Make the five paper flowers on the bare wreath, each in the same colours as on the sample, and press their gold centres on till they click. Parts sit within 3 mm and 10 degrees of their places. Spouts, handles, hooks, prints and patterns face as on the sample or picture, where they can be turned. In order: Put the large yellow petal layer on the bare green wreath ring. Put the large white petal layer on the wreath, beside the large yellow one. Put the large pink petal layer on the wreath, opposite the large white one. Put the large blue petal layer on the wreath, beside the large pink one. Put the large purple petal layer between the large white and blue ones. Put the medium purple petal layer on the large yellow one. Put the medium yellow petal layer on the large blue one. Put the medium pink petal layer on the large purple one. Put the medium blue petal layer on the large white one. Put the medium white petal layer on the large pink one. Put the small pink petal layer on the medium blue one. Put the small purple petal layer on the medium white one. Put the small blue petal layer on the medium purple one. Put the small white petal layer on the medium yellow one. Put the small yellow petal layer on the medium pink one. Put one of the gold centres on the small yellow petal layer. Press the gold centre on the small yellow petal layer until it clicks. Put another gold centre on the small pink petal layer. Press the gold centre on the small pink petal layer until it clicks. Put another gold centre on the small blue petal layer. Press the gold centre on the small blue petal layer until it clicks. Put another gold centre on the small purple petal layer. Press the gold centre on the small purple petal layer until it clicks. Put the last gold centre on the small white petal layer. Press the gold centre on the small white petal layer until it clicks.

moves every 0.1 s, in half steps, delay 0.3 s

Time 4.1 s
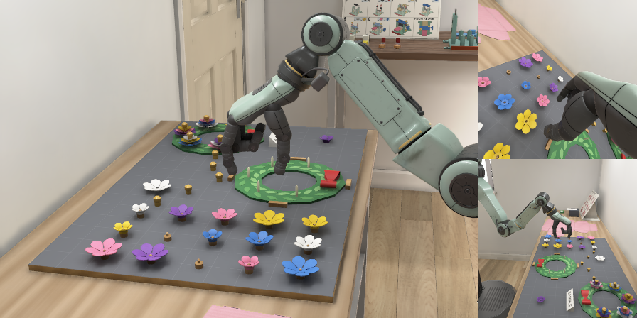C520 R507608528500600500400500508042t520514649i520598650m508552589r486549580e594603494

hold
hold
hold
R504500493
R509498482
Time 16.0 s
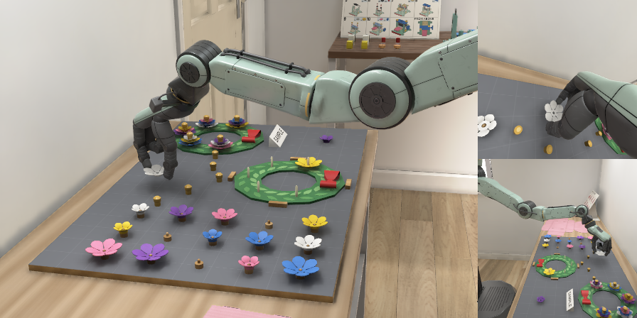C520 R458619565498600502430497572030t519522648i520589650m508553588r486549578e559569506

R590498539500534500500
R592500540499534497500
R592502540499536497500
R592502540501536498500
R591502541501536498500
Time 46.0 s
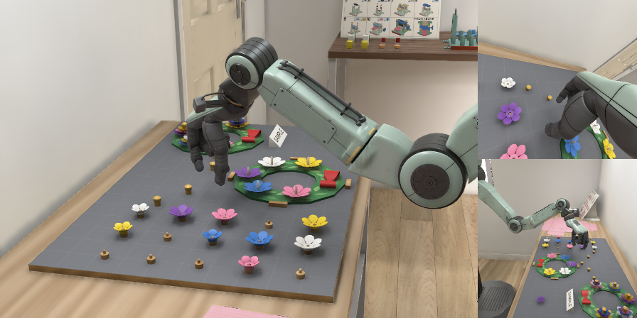C520 R483616545499600503447497585036t519518649i520594650m508552589r486548579e577597492

R475524461500510500500
R488528480500506500500
R495518493
hold
R502500501
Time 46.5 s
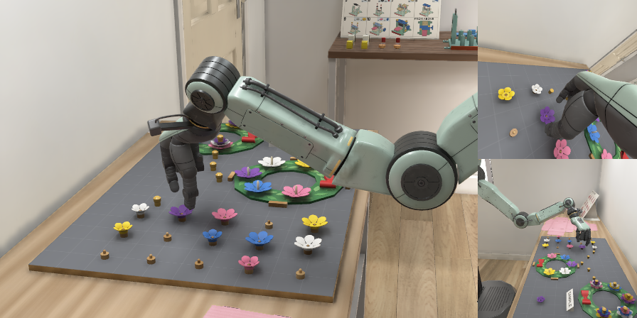C520 R473620528499600503458497591036t519518649i520594650m508552589r486548579e569593482

hold
R500502500t500502500i499498500
R499512502t500505500i499494500
R501524503499502502500i500494500
R501524503t500505500i500493500
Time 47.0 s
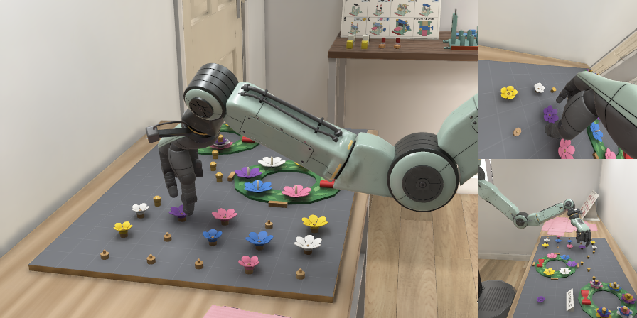C520 R472621528499600504458496591036t519518649i520594650m508552589r486548579e569593481

R500518500500500500500t500505500i501493500
R500510500i501493500
Rt500505500i501493500
Rt500501499i500497499
Rm500500499r500500499
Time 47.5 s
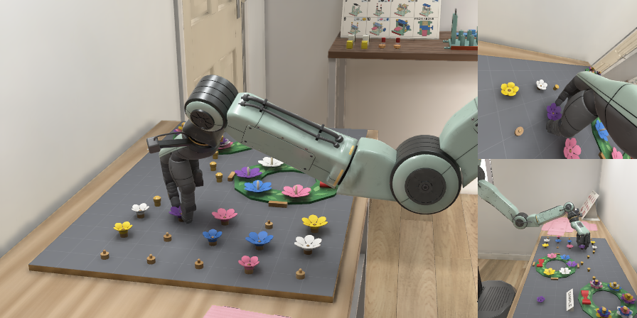C520 R472626528499600503458497591024t519525649i520584650m508552589r486548579e570594481

hold
Rm500500498
Rr500500499
hold
R499498502
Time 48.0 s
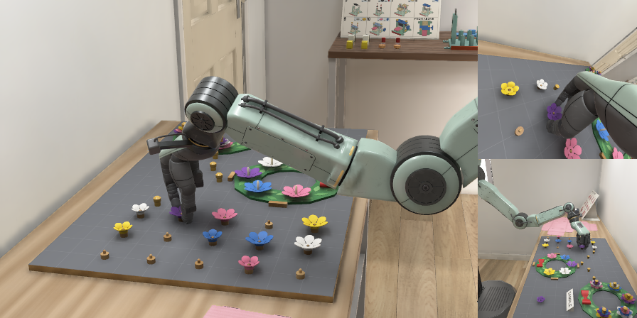C520 R472626528499600503458496591023t519525648i520582650m508553589r486548579e570594481

hold
R499496502
R500492500
R500486500
R502474501
R505462503
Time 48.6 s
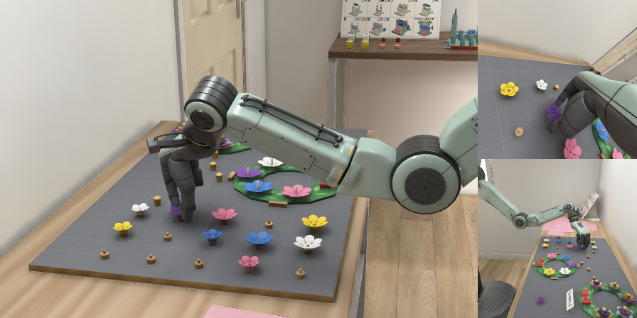C520 R472626528499600503458496591023t519525648i520581650m508553588r486548578e570594481

R519456516500498500500
R537458534500496500500
R555474555500494500500
R570492569498494499500
R577498574498492499500
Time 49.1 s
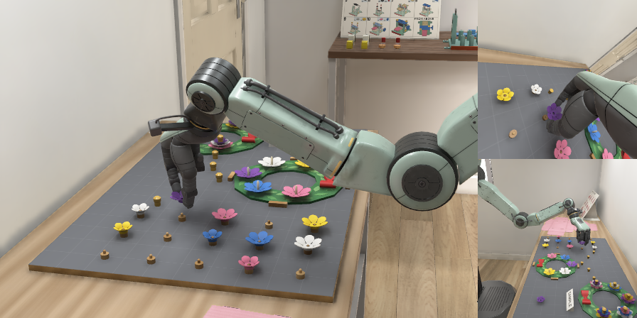C520 R474618530498600503458496591023t519525648i520581650m508553588r486548578e569593483

R577500574501492498500
R578500573501492498500
R576500572500494500500
R577500574500494500500
R577502574500492500500
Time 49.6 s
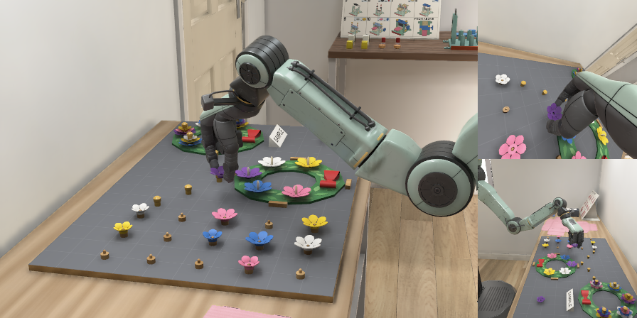C520 R493614548498600503452496588023t519525648i520581650m508553588r486548578e581600491

R578500573500492500500
R578500573501494498500
R575500574501494498500
R574502571500492500500
R569506564500494500500
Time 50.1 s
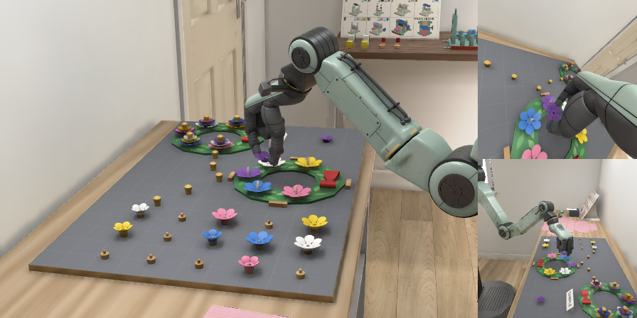C520 R514614568498600503445496584023t519525648i520581650m508553588r486548578e593605500

R556512553500494500500
R537522534
R518528518501498498500
R507518508501498498500
hold
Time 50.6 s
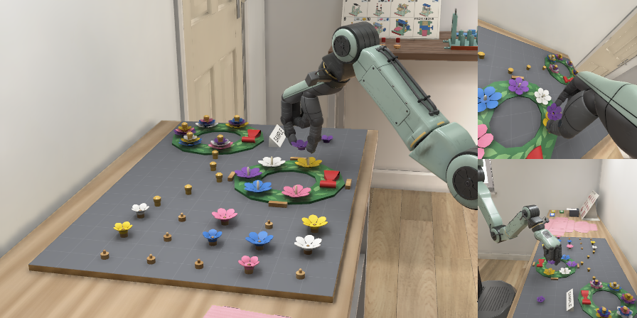C520 R533616586498600503440496580023t519525648i520581650m508553588r486548578e603606508

hold
R499500497
hold
R498504499
R498508499
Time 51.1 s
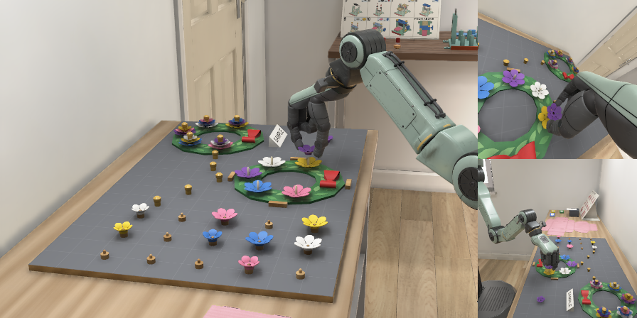C520 R536620589498600503439497579023t519525648i520581650m508553588r486548578e605607508

R501512498
R501512498
R500514500
R500514500
R500510500
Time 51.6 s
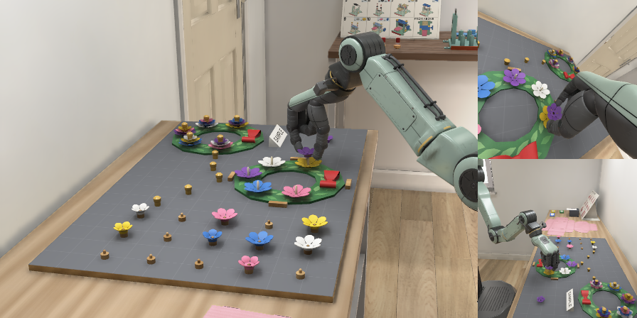C520 R536621589498600503439497579023t519525648i520581650m508553588r486548578e606607508

hold
hold
hold
Ri500499500
R500502500t501500500i500499500
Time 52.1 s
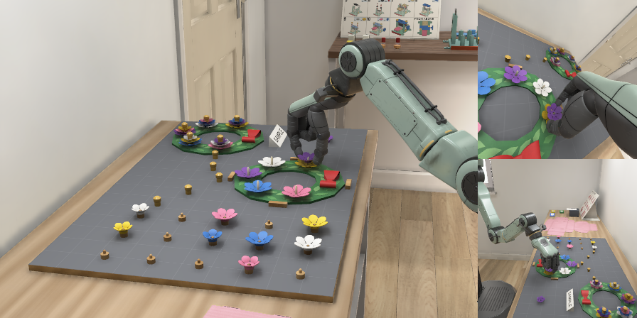C520 R536624589498600503439497579023t519525648i520581650m508553588r486548578e606608507

Rt500499500i500501500
R501498498
R501484498t500498500i500502500
R499472497
R498462481t500495500i499508500m500500501r500500501
R498460459t500493500i499510500
R498474429500502500500m500500502r500500501
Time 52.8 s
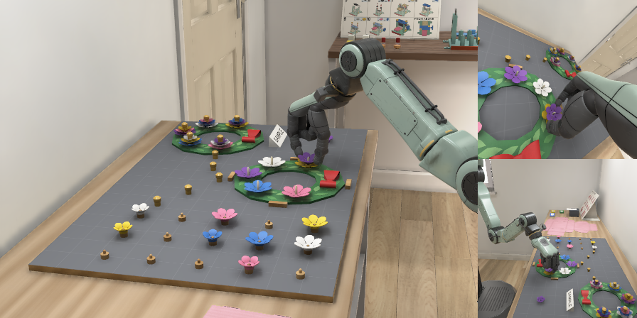C520 R536623588498600503439497579025t519524648i520583650m508553588r486548578e606608507

R496490406t500498500i500504500r500500501
R495498394498502499500
R494500392498504499500t500501500
R494502392
R495502390498502499500
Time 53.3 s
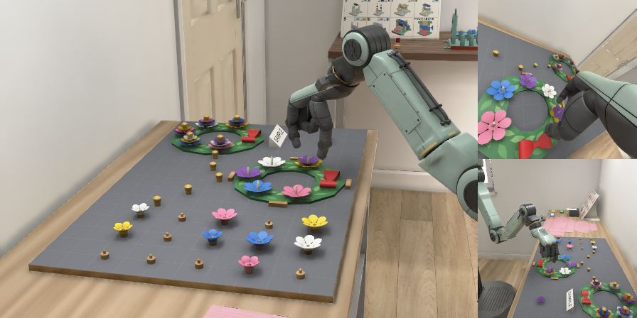C520 R535615574498600503440496580037t519517648i519593650m508552589r486548579e606611501

R497502391498502499500
R495502390498502499500
R494502392498502499500
R495502394498502499500
R495508403498502499500
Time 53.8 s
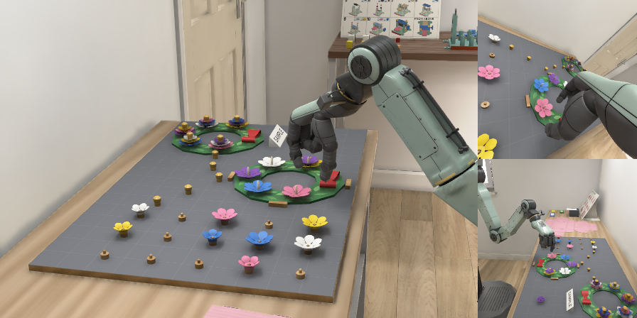C520 R534615544498600504442496581036t519518648i519594650m508553590r486548579e610617485

R497516418498502499500
R497524447498502499500
R498530472
R498522490
hold
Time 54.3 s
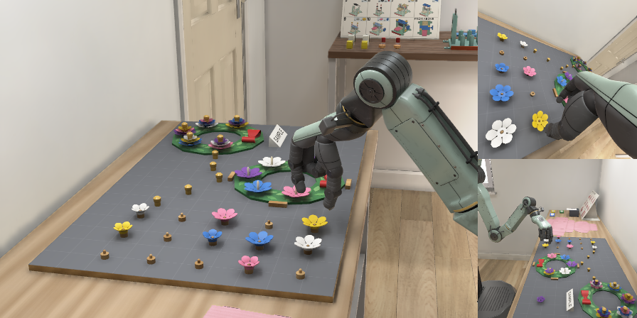C520 R533617517498600504444496583036t519518648i519594650m508553590r486548579e614620473

R500500500
hold
R500502500t500502500i500498500
R498512499t500505500i500495500
R497522501i500495500
R497522501t500504500i500495500
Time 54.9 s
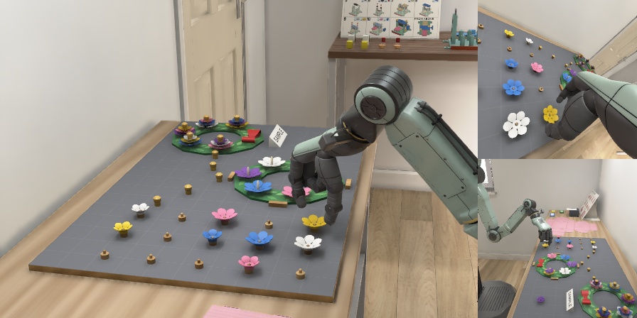C520 R532621513498600503444496583036t519518648i519594650m508553590r486548579e617621471

R500518500t500503500i500495500
Rt500503500i500495500
R500502500t500503500i500495500
Rt500503500i501495500
Rt500504500i501495500
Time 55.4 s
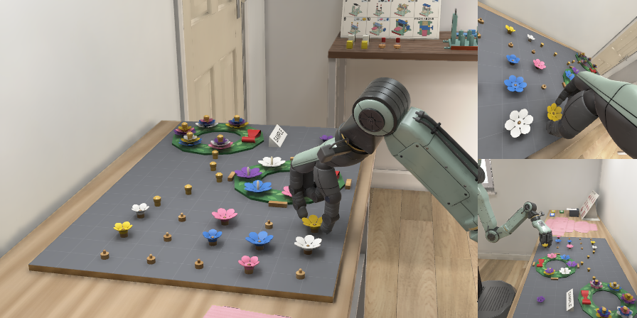C520 R532626513498600503444497583026t519524648i520586650m508553590r486548579e620621470

Rt500501500i500499500
Rt500499500m500500499r500500499
Rm500500498
hold
R501500503t500502500i500497499r500500499
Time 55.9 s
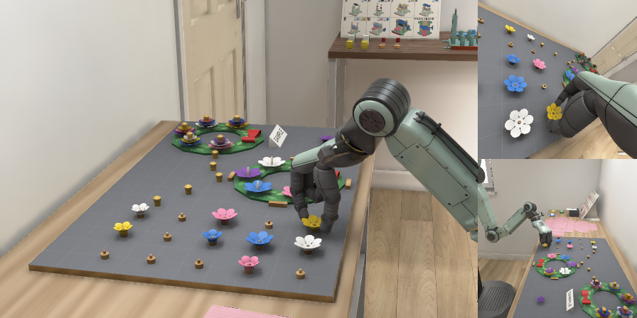C520 R532626513498600503444496583023t519526649i520583650m508553590r486548579e620621470

R501498503
R499496502
R500492500i500499500
R500486500
R500476500
R498466504
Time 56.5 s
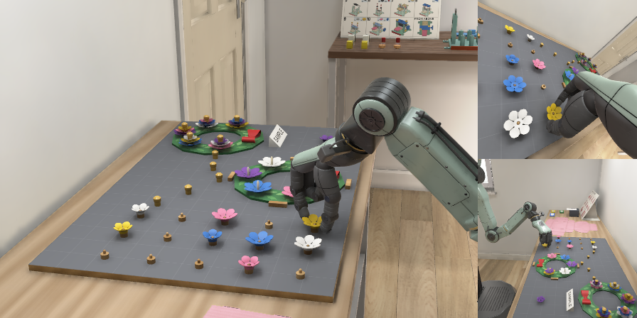C520 R532626514498600503444496583023t519525649i520581650m508553588r486548578e620621470

R488458519500496500500
R478456538500488500500
R464472562500482500500
R455490580500478500500
R451498588500478500500
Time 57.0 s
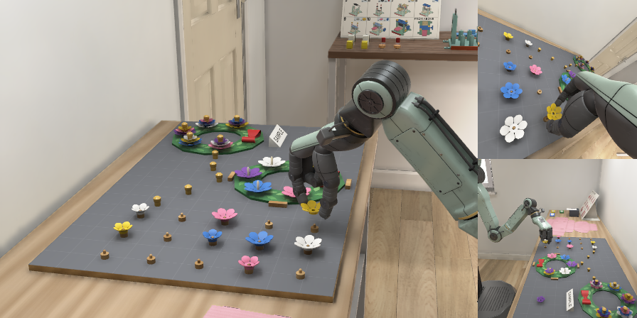C520 R531618515498600503443496582023t519525649i520582650m508553588r486548578e614620473

R451500588500478500500
R450500587501476503500
R451502585501476503500
R457506577501478503500
R465512565501480503500
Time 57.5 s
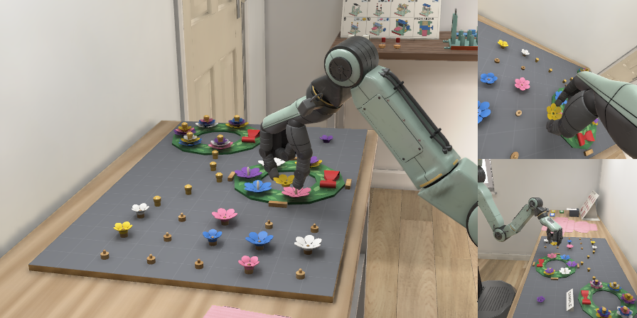C520 R519614536499600502428498569023t519525649i520582650m508553588r486548578e602614486

R477520542501484503500
R487526521502490501500
R495520506502496501500
hold
hold
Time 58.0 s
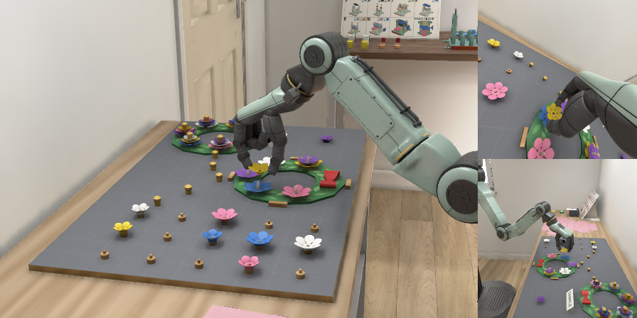C520 R509617555497600501416497554023t519525649i520582650m508553588r486548578e596607499

hold
R500504500
R500508500
R500512500
R500512500
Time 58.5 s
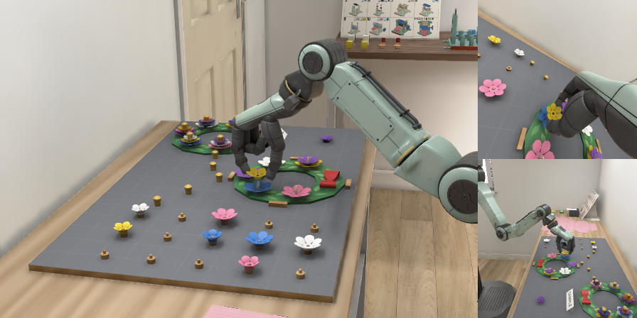C520 R508619556497600502415497552023t519525649i520582650m508553588r486548578e596607498

R500514500
R500516500
R500510500
hold
hold
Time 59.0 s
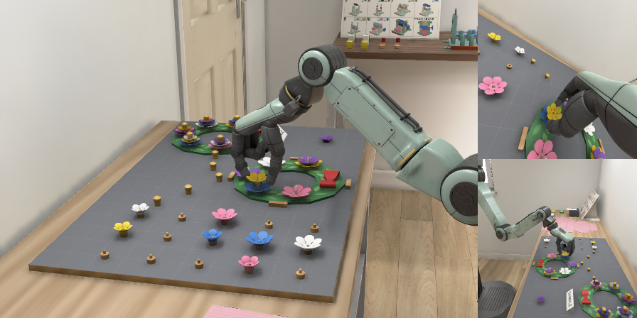C520 R508622556497600502415497552023t519525649i520582650m508553588r486548578e597608498

R500500500
R500502500t500501500i500499500
Rt500499500i500501500
R501498498
R501486498t500499500i500501500
R499474497t500498500i500502500
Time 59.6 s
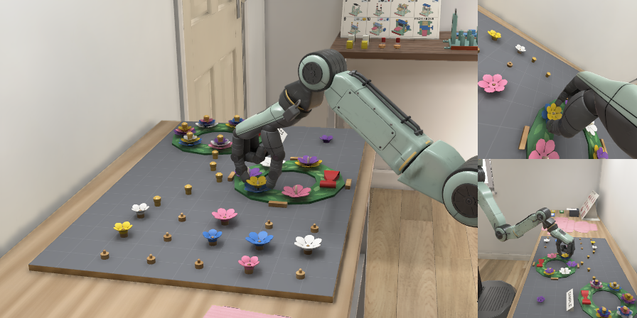C520 R508624556497600502415497552023t519525649i520582650m508553588r486548578e598608497

R492464485t500496500i499506500m500500501r500500501
R484462465500504500500t500493500i499509500
R472474439500508500500t500494500i499509500r500500501
R464488419500508500500t500497500i500506500m499500501r500500501
R458498410500508500500
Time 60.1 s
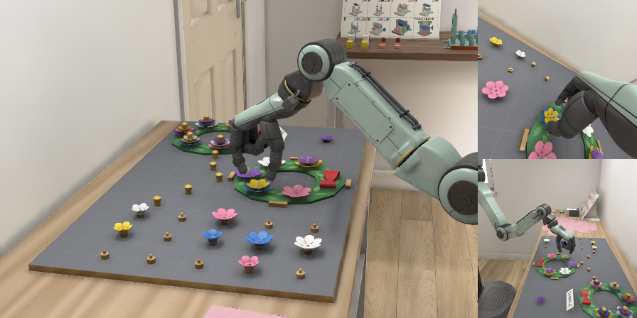C520 R507618554497600502415496552029t519522649i520587650m508553588r486548578e596607498

R458502410500510500500
R463508418500510500500t501501500
R470514431500508500500
R480524456498506499500
R488530478498504499500
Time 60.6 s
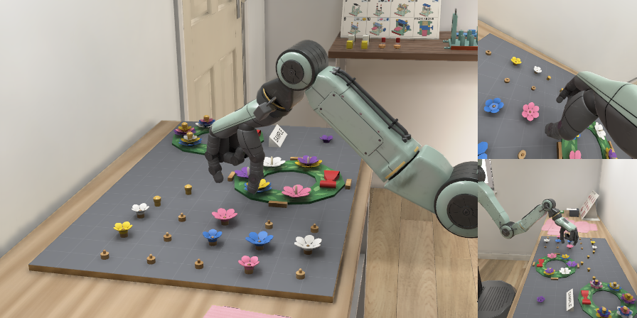C520 R496616531497600502420496560037t519517649i520594650m508552589r486548579e591608488

R495520493
R499506497
hold
hold
R499512502t500502500i500498500
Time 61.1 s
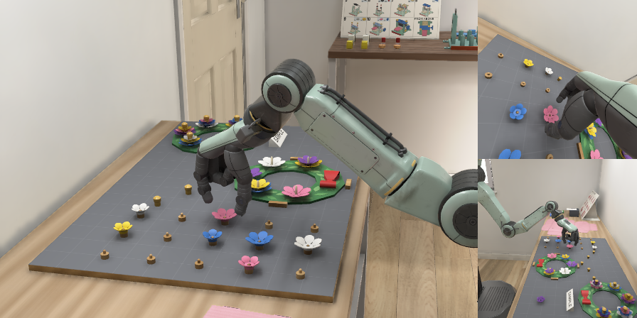C520 R492621523497600502423497563036t520518649i520594650m508552589r486548579e590609482

R498524504t500505500i500495500
R499524502i500495500
R500518500t500504500i500495500
Rt500504500i500494500
Rt500504500i500494500
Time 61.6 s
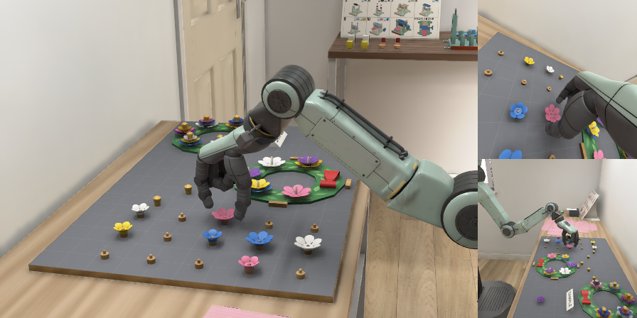C520 R492624523497600502423497563032t520521649i520591650m508552589r486548579e591609482

R500500500t500504500i500494500
Rt499504500i500494500
Rt499500500i500497500
Rt500500499i500498499
Rm500500499r500500499
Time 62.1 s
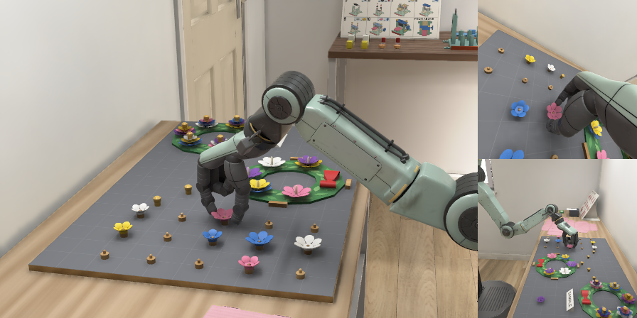C520 R492626523497600502423497563023t520526649i520584650m508552589r486548579e592610481

R500498500
R500496500m500500498r500500498
R500492500
R500486500t501502500
R500474500
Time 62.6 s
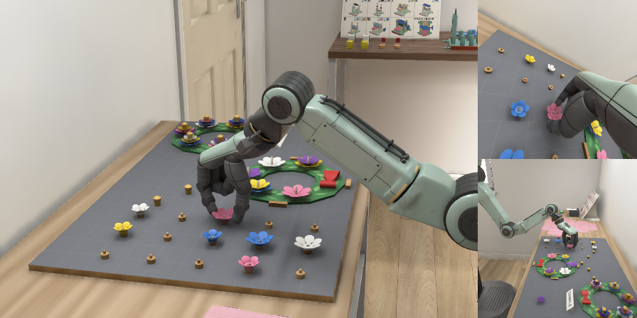C520 R492626523497600502423497563023t519526648i520583650m508553588r486548579e592610481

R502464505
R505456525500496500500
R511456550500490500500t500501500
R517472578500484500500
R520490598500482500500
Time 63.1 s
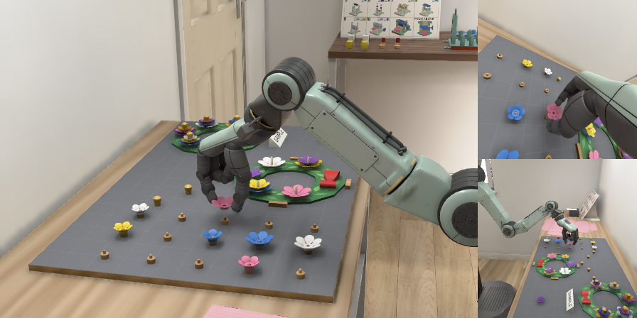C520 R493619524497600502422497563023t520526648i520583650m508553587r487548577e590609482

R523498606500482500500
R523500606500480500500
R523500606500480500500
R522500603500480500500
R520504593501482503500
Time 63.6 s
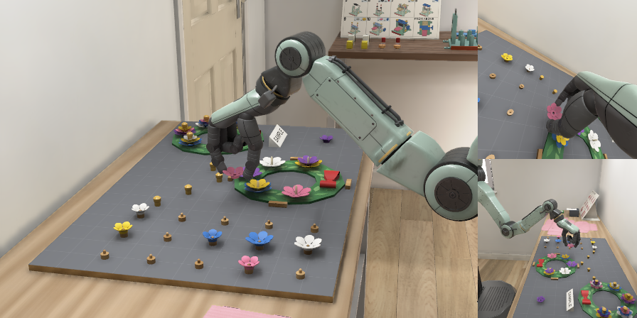C520 R498614548497600502413497550023t520526648i520583650m508553587r487548577e589604495

R518510581501482503500
R511522553502486501500
R505526525502494501500
R501518507500498500500
hold
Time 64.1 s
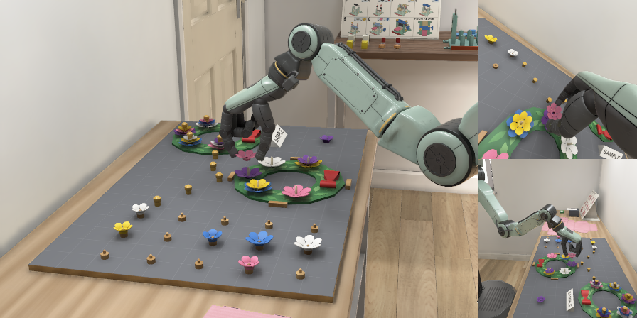C520 R503616574497600501406497533023t520526648i520583650m508553587r487548577e590597512

hold
hold
R500506500500498500500
R500510500500496500500
R502512501
R502512501
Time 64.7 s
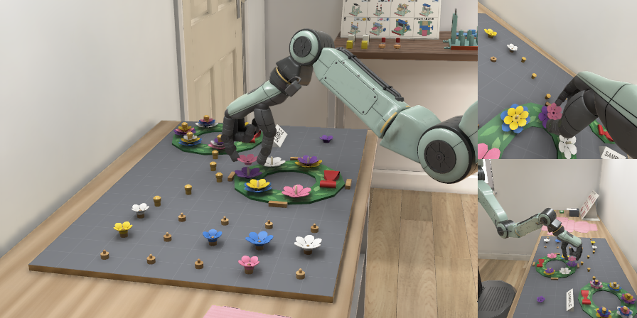C520 R503619575497600501405496531023t520526648i520583650m508553587r487548577e591596514

R500514500
R498514499
R501510498
R501504498
hold
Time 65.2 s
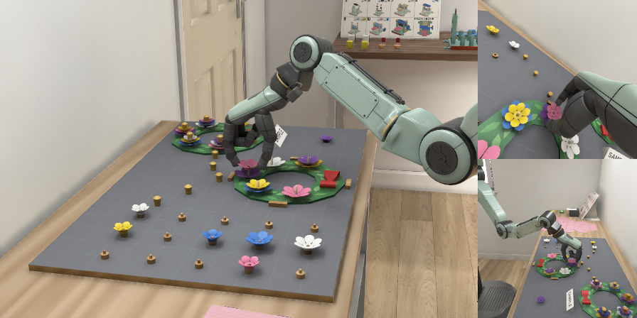C520 R504623576497600501404496529023t520526648i520583650m508553587r487548577e592597514

hold
hold
R500502500t501500500i500499500
Rt500499500i500501500
R500498500
